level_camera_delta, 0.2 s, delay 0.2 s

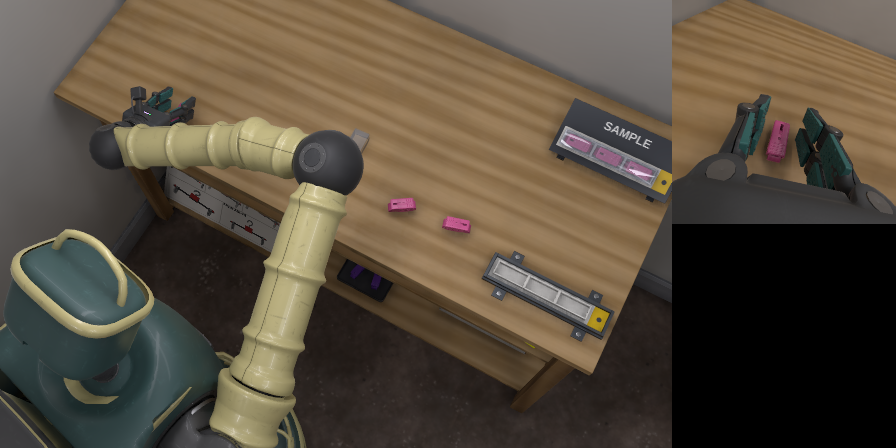R -385 1517 891, 37 57 73, 89 0 -45, 45. Camera 1567, -3 93 37, 100 3 0

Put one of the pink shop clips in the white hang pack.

R501508501500501500500
